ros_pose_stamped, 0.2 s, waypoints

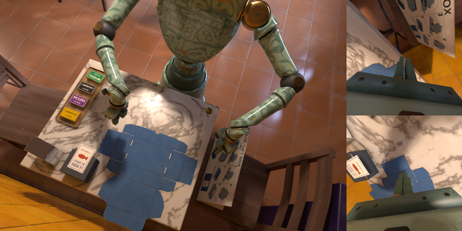R 620 -133 852, 31 -5 -95, -95 7 -32, 0. L 522 354 822, 30 -11 -95, 65 75 12, 5. Base. Camera 893 204 1857, -39 -10 -92, -43 90 8
right_pose: {position: {x: 0.6199, y: -0.1332, z: 0.8521}, orientation: {x: -0.669, y: 0.726, z: -0.126, w: 0.099}}
right_gripper: {position: 0.0000}
left_pose: {position: {x: 0.5219, y: 0.3535, z: 0.8217}, orientation: {x: 0.356, y: 0.921, z: 0.002, w: 0.162}}
left_gripper: {position: 0.0052}
base: {forward: 0.0000, left: 0.0000, turn_left: 0.000}

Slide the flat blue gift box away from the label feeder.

right_pose: {position: {x: 0.6199, y: -0.1332, z: 0.8421}, orientation: {x: -0.668, y: 0.726, z: -0.128, w: 0.100}}
left_pose: {position: {x: 0.5562, y: 0.2812, z: 0.8317}, orientation: {x: 0.526, y: 0.841, z: 0.093, w: 0.089}}
left_gripper: {position: 0.0003}
base: {forward: -0.0003, left: -0.0006, turn_left: 0.000}
